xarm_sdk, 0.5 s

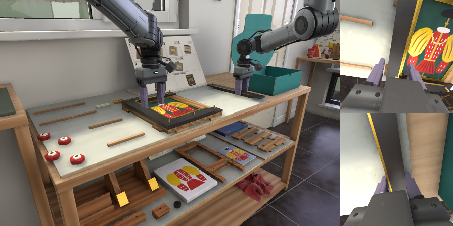R 399 -220 28, 0 -1 -100, 58 -82 1, 43. L 97 201 81, 0 0 -100, 58 -82 0, 57. Base. Camera -636 174 326, 93 -4 -36, -5 -100 -1
right.set_servo_cartesian([398.5, -220.3, 27.8, 179.6, 0.2, 35.3])
right.set_gripper_position(391)
left.set_servo_cartesian([96.5, 201.3, 80.9, 179.9, 0.2, 35.3])
left.set_gripper_position(517)
base.move(0.0, 0.0, 0.0)

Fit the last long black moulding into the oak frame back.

right.set_servo_cartesian([384.6, -204.3, 79.1, 179.6, 0.1, 35.3])
right.set_gripper_position(277)
left.set_servo_cartesian([96.5, 201.4, 81.0, 179.9, 0.2, 35.3])
base.move(-0.1, 0.2, 0.0)
